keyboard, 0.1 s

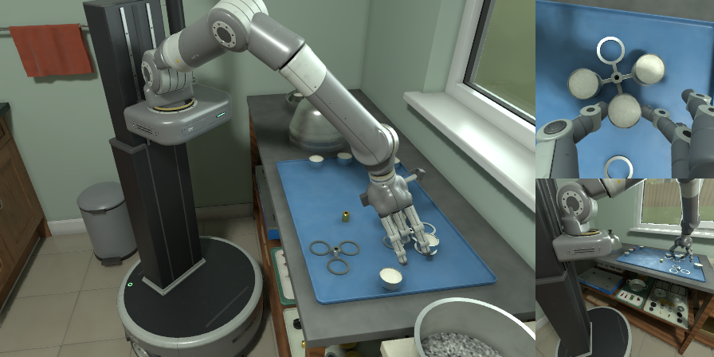R 325 673 801, 33 94 7, 20 0 -98, 46, tips 0 -36 176, 30 95 176, 0 33 178, -30 95 176. Base. Camera 1508, -1 54 84, 100 2 0

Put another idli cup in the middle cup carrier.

> a1 f4 x15
